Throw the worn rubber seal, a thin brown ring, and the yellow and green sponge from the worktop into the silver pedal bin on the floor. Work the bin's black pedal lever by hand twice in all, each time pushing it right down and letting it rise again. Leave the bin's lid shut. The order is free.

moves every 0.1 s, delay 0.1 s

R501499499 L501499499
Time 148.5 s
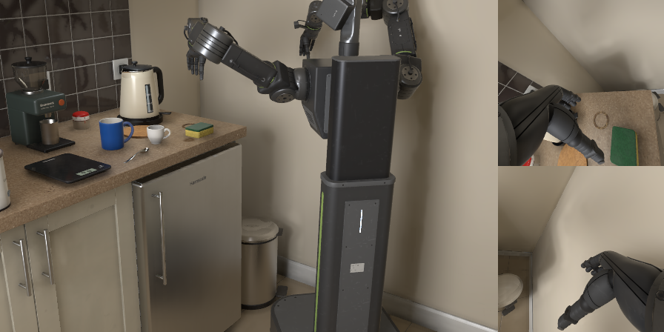C520 R560587830500600500483500598081t513490603i518589604m503590605r489590602l476588586e636539780 L459596762500600500517500402081t513510603i518411604m503410605r489410602l476412586e478555666

Rt506503501i500503499m500501500
Rt531522501i501508497m500508499r500503499
Rt549548489i503521488m500521494r499511496l498504498
R502500499t544570472i504527481m500528489r497524487l495508494
Rt512577460i504524481m500526486r496526483l492513488 L502499499
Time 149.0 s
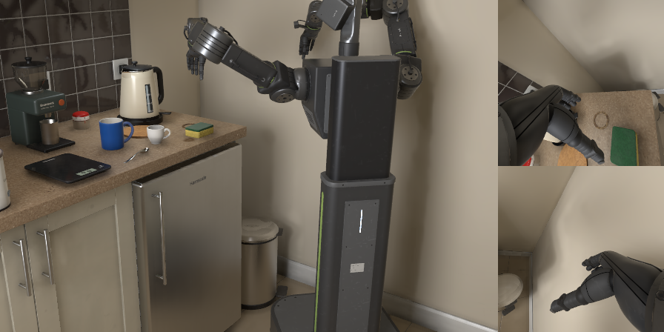C520 R560587830500600500483500598078t541507604i519597601m503598604r489593601l476588585e636539780 L459596762501600500517500402081t513510603i518411604m503410605r489410602l476412586e478555666

Rt490556468i502514486m500519486r497519486l492513488
Rt482530482i501503497m500508493r499507493l495507493
Rt489509497i499497503m500501499
R501499499t495496504i494478517m500481512r500490508l499498501
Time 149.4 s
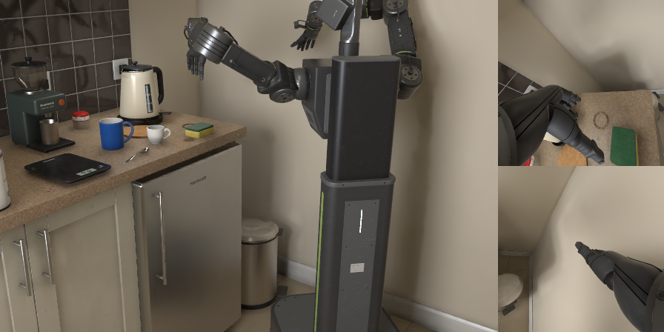C520 R560588830500600500483500598027t554582565i522619584m503626589r486619585l468601575e636540780 L459596762501600500518500402081t513510603i518411604m503410605r489410602l476412586e478555666

Rt493483510i492450524m500437512r502456516l501483510
Rt484471509i494432518m501419486r504424497l508449508
Rt472463501i497445507m502433465r506427465l513435483
Rt472463496r505457456l511450467
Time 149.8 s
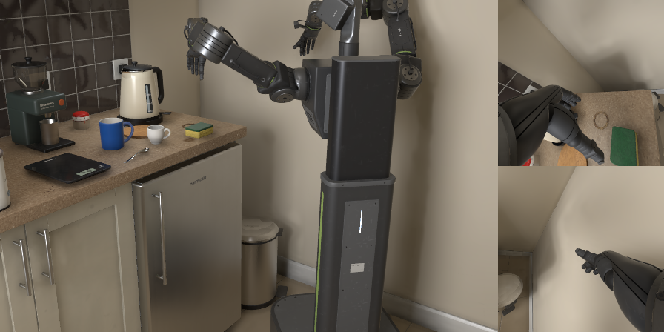C520 R560587830500600500483500598000t547575572i514576607m503568602r487576601l470582585e636540780 L459596762501600500518500402081t513510603i518411604m503410605r489410602l476412586e478555666

Rt476463496i500487498l507480468
Rt479464494i500492498l503498486
Rt479463492m500499498r500500497l501500495
R501506499501499501500t481465493i499494498m500499498l501500497 L501501499500499500500
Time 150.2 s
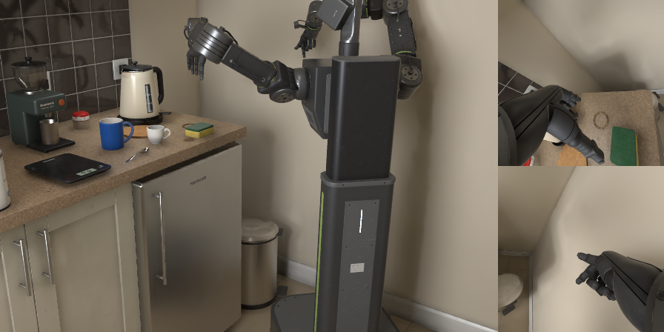C520 R560587830500600500483500598000t542574576i512552607m505537567r492534557l481533553e636539780 L459596762501600500518500402081t513510603i518411604m503410605r489410602l476412586e478555666

R501517500502497501500t480463491i498495498 L502504498500496500500
R501531501503496501500t488464487m500500497l500500499 L502508497500493500500
R501542501504494502500t492470495i498497499 L503511496500490501500e506494497
R500552502504493502500t496490498 L503513495500489500500e505497496
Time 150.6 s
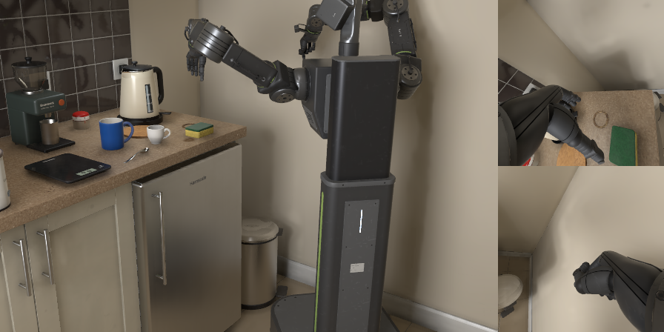C520 R560592830500600502480498598000t526549569i514543605m505536565r492534556l481532550e637541782 L459597762501600500521500402081t513510603i518411604m503410605r489410602l476412586e479554666

R499559502505492503500t498495499 L503515494500487500500e503501496
R499563502505491503500t499497499e498520515 L503516494500486500500e502503496
R499565502506490503500t499498499i498499499 L503517494500485500500e500504497
R499565502506490503500t499499500 L504516494500485501500e498505497
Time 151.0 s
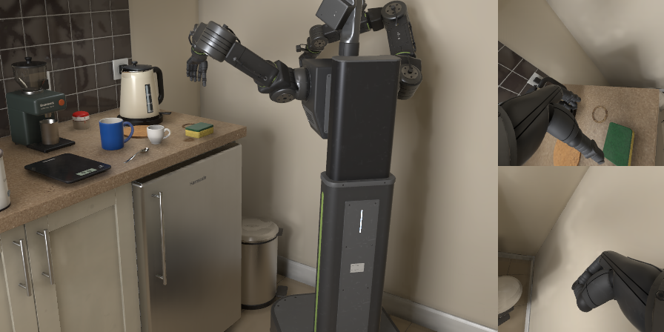C520 R559611831497600507472492596000t523538567i514542605m505536563r492534556l481532550e638547786 L460602760501600500535500406081t513510603i518411604m503410605r489410602l476412586e480554665

R499566501506490503500t498499500i499500500 L503516494500486501500e496506498
R499566501506491503500 L503517495500486501500e494508500
R499566502506491504500 L503517495500485500500e496504501
R499566502506491504500t498500500e507562525 L503517495500485500500e498500503
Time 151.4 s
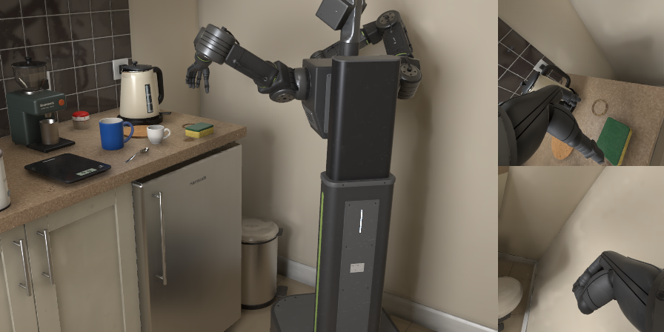C520 R558633833493599513462485591000t521537567i514540605m505536563r492534556l481532550e636556793 L460608759500600500550500414081t513510603i518411604m503410605r489410602l476412586e480555664

R500566503506491504500i499500500e510566522 L503516494500485500500
R500566503506491503500 L504516494500485500500
R500566504506491503500t499501500 L504517494500486501500
R499566503506491503500i500499500e508572507 L503517494500486501500e497497505
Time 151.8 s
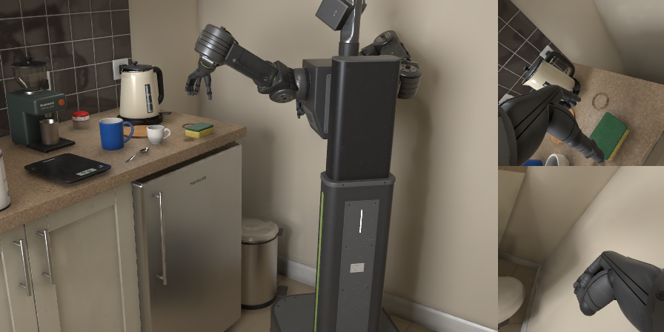C520 R557655834487598518453478585000t519537568i514541605m505536563r492534556l481532550e637576800 L461614757500600500565500424081t513510603i518411604m503410605r489410602l476412586e479555665

R500566504507491503500t499500500e509572502 L502517494500486500500e494498509
R501562504507491503500t499500500e505565498 L503516495500486500500
R502556504506492503500 L503514496500487500500
R501547503505494503500 L503512496500489500500
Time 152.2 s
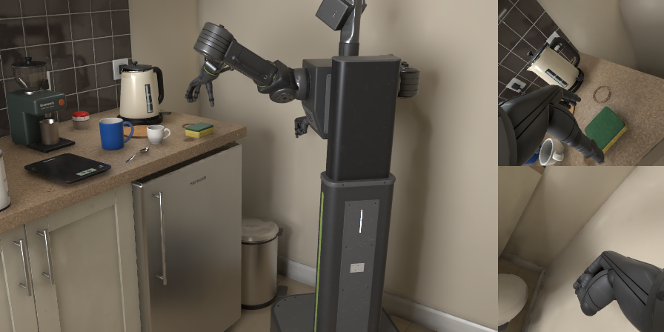C520 R556677835482596523445471578000t518537568i514540605m505536563r492534556l481532550e639598802 L462620756500600500576500435081t513510603i518411604m503410605r489410602l476412586e478554667

R501538502504495502500 L502509496500492500500
R501525502 L502506497500494500500
R502513501
hold
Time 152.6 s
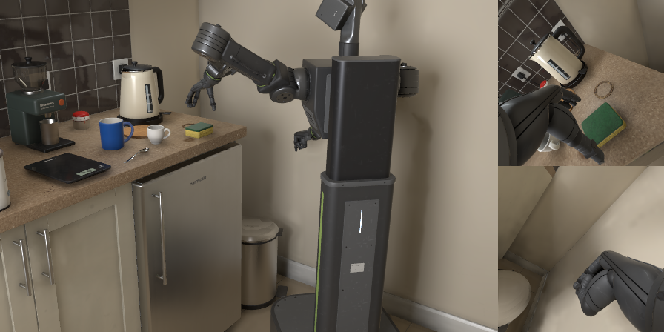C520 R556691836479594525440467573000t518537568i514540605m505536563r492534556l481532550e639612799 L462624755500600500583500444081t513510603i518411604m503410605r489410602l476412586e476555669

R501501500
hold
hold
hold
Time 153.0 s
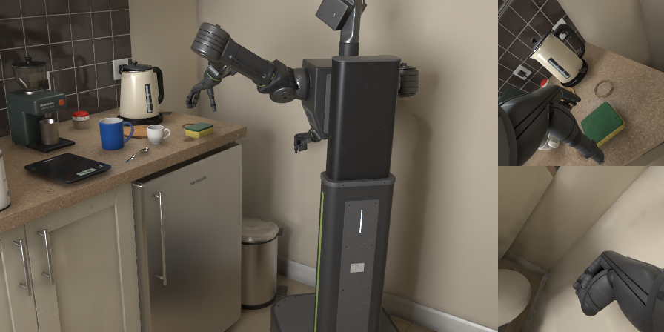C520 R556692836478594526440466573000t518537568i514540605m505536563r492534556l481532550e639613799 L462624755500600500584500445081t513510603i518411604m503410605r489410602l476412586e476555670

hold
R501498500 L502499498
hold
R502498499
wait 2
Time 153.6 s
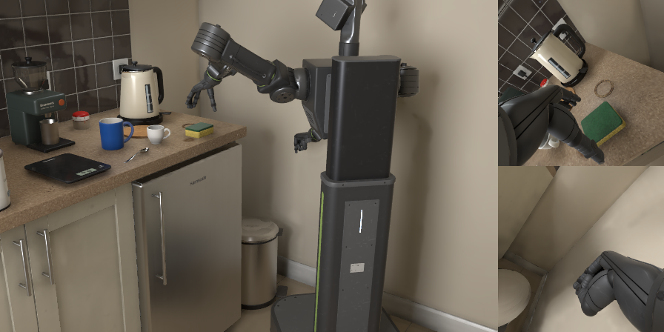C520 R556692836478594526440466573000t518537568i514540605m505536563r492534556l481532550e639613799 L462624754500600500584500445081t513510603i518411604m503410605r489410602l476412586e476555669

hold
L498508502
L495518504
L492530506
L492537507
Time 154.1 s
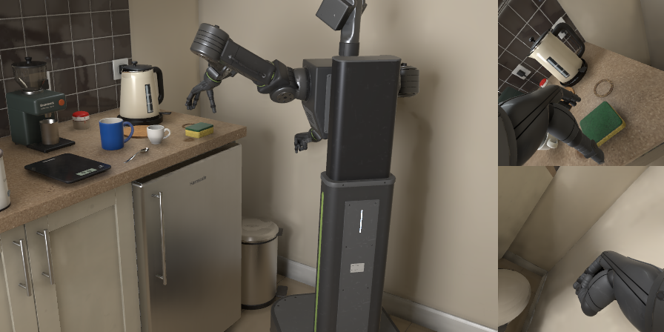C520 R556692836478594526440466573000t518537568i514540605m505536563r492534556l481532550e640613799 L462626755500600500584500445081t513510603i518411604m503410605r489410602l476412586e475556671

L494538506
L497536503
L499529501
L501522500
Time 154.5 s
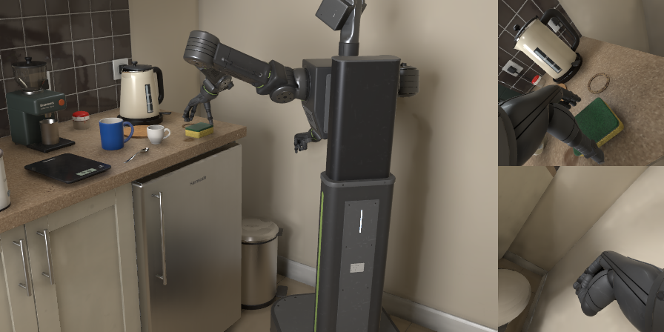C520 R556692836478594526440466573000t518537568i514540605m505536563r492534556l481532550e640613799 L459639757500600500584500445081t513510603i518411604m503410605r489410602l476412586e468561676

L501513499
hold
hold
hold
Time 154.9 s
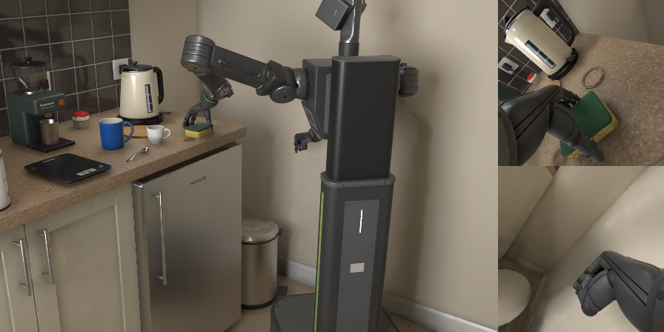C520 R556692836478594526440466573000t518537568i514540605m505536563r492534556l481532550e640613799 L459645757500600500584500445081t513510603i518411604m503410605r489410602l476412586e466564678

hold
Lt500495501i500505501m500506500r500506500l500504502
Lt500489501i500511501m500511500r500511500l500508504
Li500512501m500512500r500512500l500508504
Lt500488500i500512500m500512500r500512500l500506503
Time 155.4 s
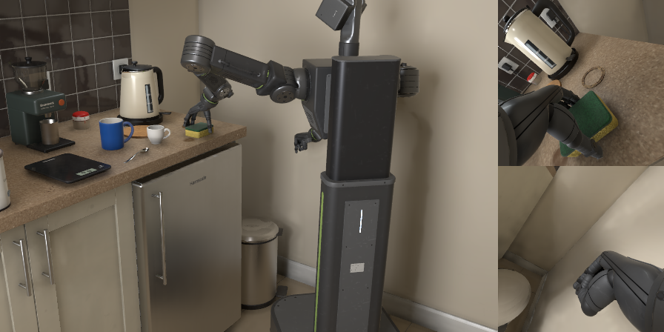C520 R556692836478594526440466573000t518537568i514540605m505536563r492534556l481532550e640613799 L459645757500600500584500445072t513503605i518419606m503418605r490418602l476417588e466564679

Lt500491500i500506500r500507500l501506502
Lt500494500i500502500m500501500r500506500l501507502
Lt500488500i500505500m500503500r500506500l500508501
Lt500486500i500507500m500504500
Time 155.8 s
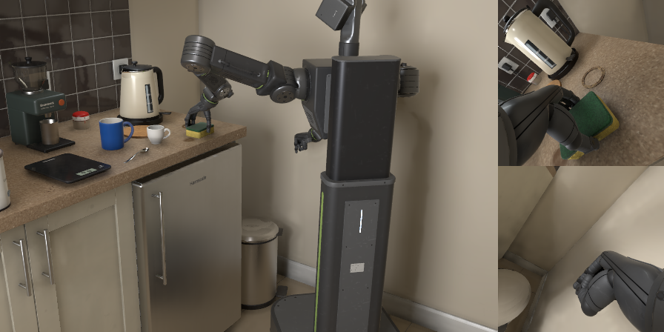C520 R556692836478594526440466573000t518537568i514540605m505536563r492534556l481532550e640613799 L459645757500600500584500445058t513496604i518425605m503425605r490426602l477426591e466564679

Ll500503500
Lt500488499i500507499m500504499r500505500l500503500
Lt500488499i500507500m500505500r500505500l500503500
Li500507500r500506500l500504500
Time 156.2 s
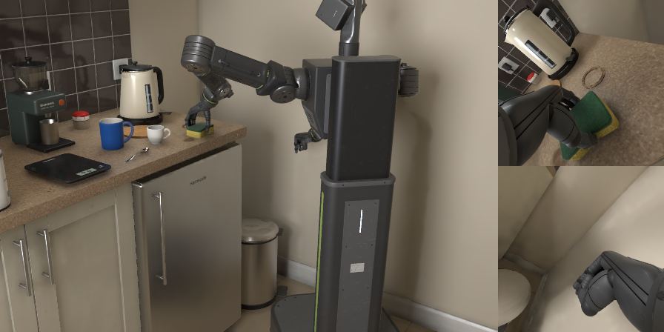C520 R556692836478594526440466573000t518537568i514540605m505536563r492534556l481532550e640613799 L459645757500600500584500445047t513489605i518430605m503429605r489430602l477430592e466564678

Li500507500m500505500r500506500l500504500
Lt499493499i500505499l500504500
Lt499494499r500505500
Lt499495500i500503500l500503500
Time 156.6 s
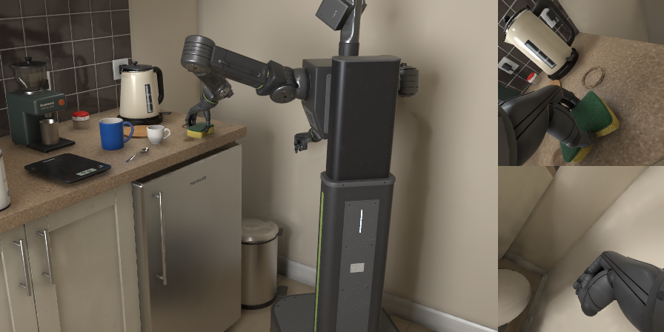C520 R556692836478594526440466573000t518537568i514540605m505536563r492534556l481532550e640613799 L459645757500600500584500445043t514489605i517433605m503432605r489434603l477434591e466564679

Lt499495500i500502500
Lt499496500i500501500m500501500
L501492500t499496500
L502483500500501500500
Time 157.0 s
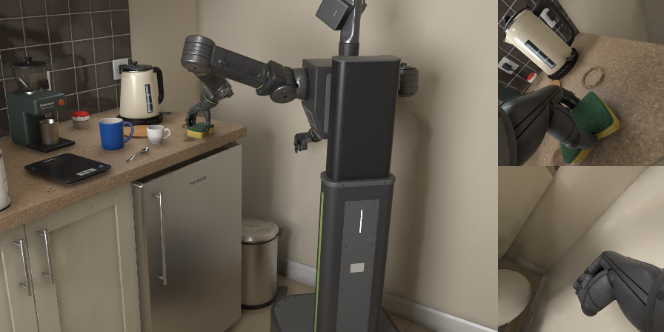C520 R556692836478594526440466573000t518537568i514540605m505536563r492534556l481532550e640613799 L459645757500600500584500445046t514491605i517432605m503432605r489435603l477436591e466564679

L505473502500502500500
L509466505500503500500t499495500
L518462511500507501500t499494499
L528462519500511500500t499492499i500503500
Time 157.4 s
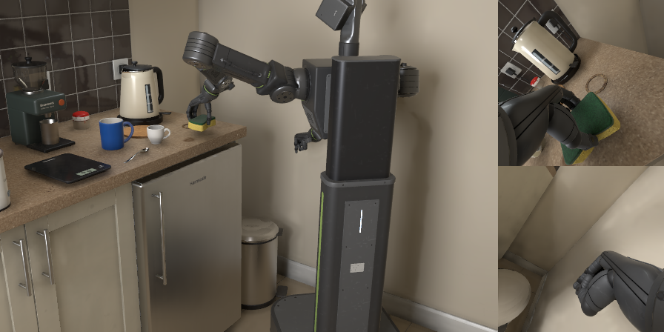C520 R556692836478594526440466573000t518537568i514540605m505536563r492534556l481532550e640613799 L460636758500600500582500443048t513493605i517432605m503432605r489436603l477436591e468561677

L534467523500514500500t500488499i500505500m500503500
L536473525500515500500t500490500i500504500m500502500
L533480523501514500500t499492500i500503500
L529484519501512500500t499494500i500502500
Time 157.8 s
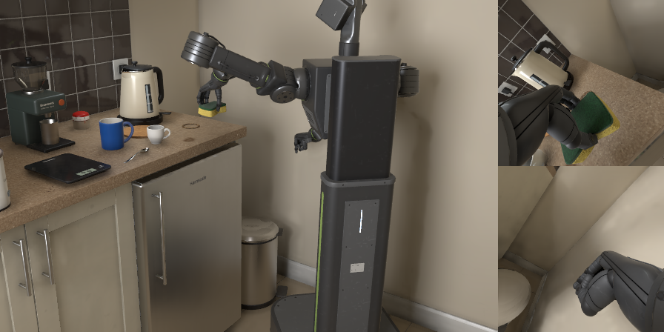C520 R556692836478594526440466573000t518537568i514540605m505536563r492534556l481532550e640613799 L471626766499600499573500431045t514491605i517433605m503433605r489436603l477436591e467561679

L520489512501508499500t499495500m500501500
Lt499495500i500501500
Lt499495500
Lt499495500
